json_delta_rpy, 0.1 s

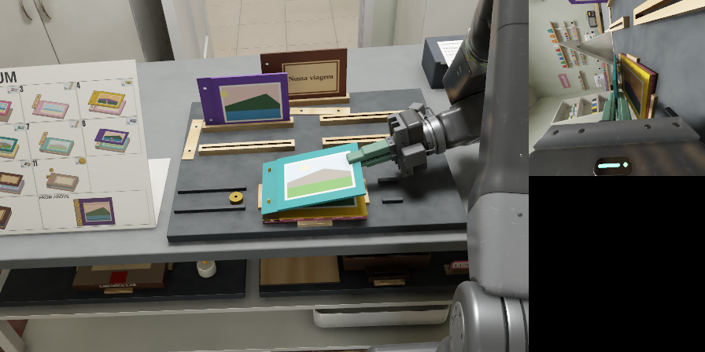R 479 99 965, -13 97 -21, -1 -21 -98, 4. Base. Camera -198 222 1586, 72 4 -69, -2 -100 -8

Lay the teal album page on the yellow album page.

{"arm": {"position": {"x": -0.2, "y": 0.4, "z": -0.5}, "rotation": {"roll": -0.7, "pitch": 0.2, "yaw": 0.0}, "grip": 0.00}}
